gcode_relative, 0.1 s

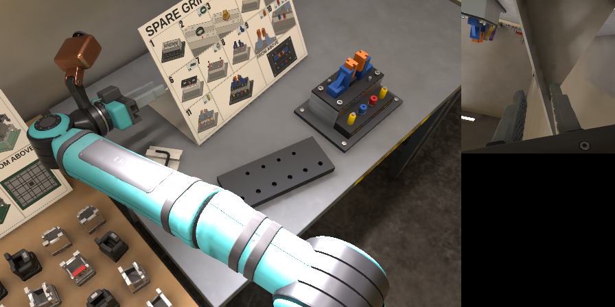R 902 -184 159, -20 -97 -12, 87 -12 -47, 30. Camera 428 200 823, 32 -44 -84, -81 -59 0

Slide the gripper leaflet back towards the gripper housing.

G91 G1 X0.3 Y1.5 Z0.0 A-0.6 B-3.2 C-0.2 S29.6
